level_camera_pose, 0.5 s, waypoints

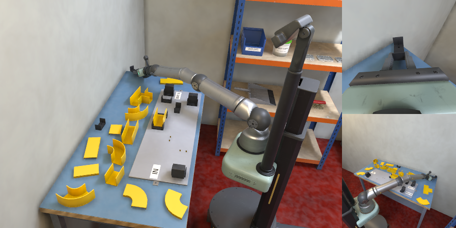R -208 944 1844, -61 40 68, 74 -1 67, 31. Base. Camera 980, 2 58 82, 100 -3 0
R448736711439540568574499567031 B500500500

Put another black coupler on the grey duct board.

R455716691458548577583486554024
